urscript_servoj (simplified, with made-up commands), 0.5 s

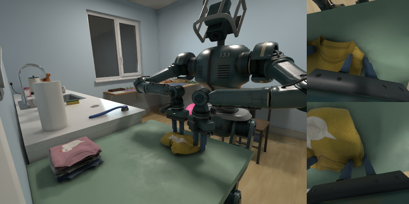R joints 69 31 -91 119 68 -86 -88, 336 -60 855, 1 5 -100, -6 -100 -5, 32. L joints 71 33 -90 111 -108 84 -122, 383 82 856, -1 -4 -100, 36 93 -4, 33. Torso joints 402. Base. Camera 897 369 1182, -66 -71 -23, -72 69 -5
right: servoj([1.2001, 0.5339, -1.5830, 2.0717, 1.1862, -1.4985, -1.5413])
right: rq_move(181)
left: servoj([1.2402, 0.5690, -1.5656, 1.9339, -1.8795, 1.4723, -2.1370])
left: rq_move(179)
set_torso([0.402])
set_base([0.000, 0.000, 0.0000])

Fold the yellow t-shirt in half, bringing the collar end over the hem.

right: servoj([1.1996, 0.5287, -1.5865, 2.0635, 1.1827, -1.4991, -1.5443])
right: rq_move(191)
left: servoj([1.2382, 0.5659, -1.5675, 1.9254, -1.8757, 1.4730, -2.1427])
left: rq_move(193)
